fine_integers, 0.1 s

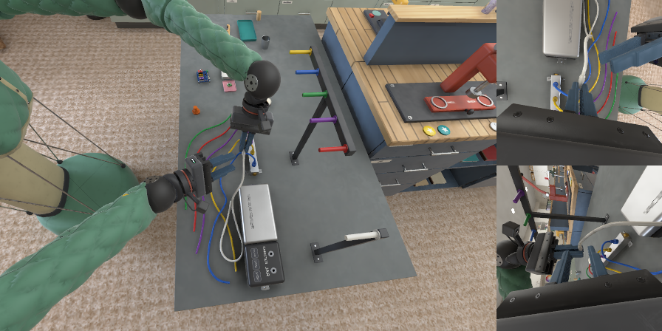R 816 -353 186, 91 36 -20, -6 -37 -93, 33. L 868 -303 171, -22 -31 -92, -96 24 15, 5. Camera 764 -639 742, 16 43 -89, 98 -21 8
81638,-35335,18577,-17308,7991,-10734,3266,86804,-30349,17116,17230,-21556,1535,500

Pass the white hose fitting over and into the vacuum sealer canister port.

82628,-35004,18411,-17306,8011,-10747,3266,86301,-30770,17273,16939,-21470,1612,39
